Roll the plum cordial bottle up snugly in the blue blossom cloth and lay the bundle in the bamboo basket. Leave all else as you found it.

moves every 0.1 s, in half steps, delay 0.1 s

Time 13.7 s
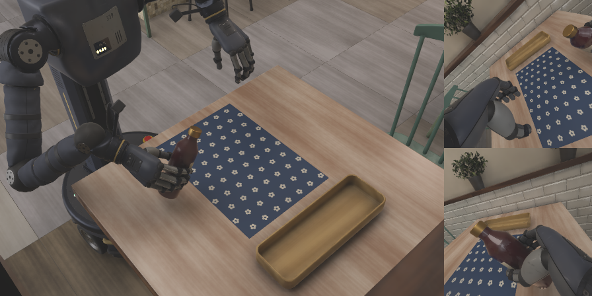C546 R468713442572560535551490414046t515516624i521577625m503577625r487578621l472578609e357738460 L498692504500600500434500575062t515491625i521415626m504415625r488414622l473412609e518655592

R555500524477496531500 L530578557500514500500e500544587
R557500526478496529500t501534491l502498500 L530578557500512500500e494544586
R557502524478496529500 L528578556500512500500
R559506522478496529500 L527572554500512500500
R498502498500500500500 L496484487500496500500
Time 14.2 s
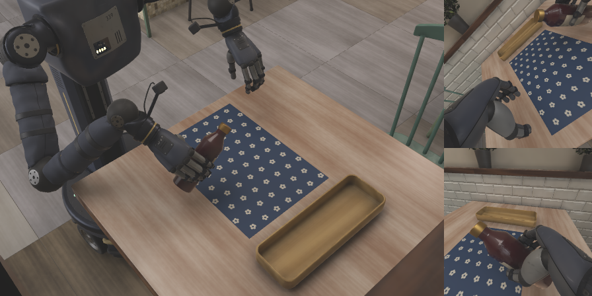C546 R479714446555579525555488417046t515516625i521577625m503577625r488578621l473578609e376731453 L506713519501600500444500583062t515491625i521415626m504415625r488414622l473412609e517668615

R500506500
L487476478
hold
R500496500 L500500500
Re497494494
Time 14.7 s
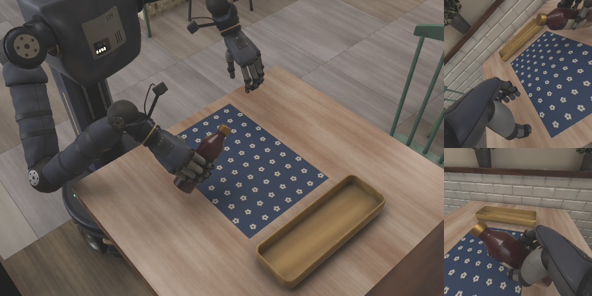C546 R479715446554580526556489418046t515516625i521577625m503577625r488578621l473578609e376731453 L505710516501600500441500581062t515491625i521415626m504415625r488414622l473412609e518668613

Re482472469
Re469448449
R498496498e465436445
Rt500534490i500483497m501490498l500499500e469434449
Re472432454
